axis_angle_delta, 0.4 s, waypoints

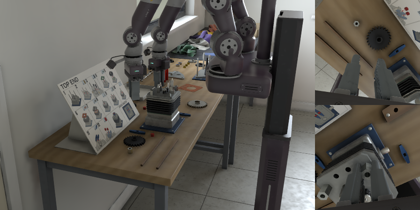R 379 11 172, -1 0 -100, -35 -94 0, 16. L 373 303 219, -1 0 -100, 61 -79 0, 27. Base. Camera -159 1514 694, 32 -88 -36, -94 -34 0

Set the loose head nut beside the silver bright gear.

right position: 0.1 0.0 0.5; rotation: -0.01 0.01 1.00 10.7; gripper: 0.0
left position: 0.0 0.0 0.0
base: 0.0 0.0 0.0
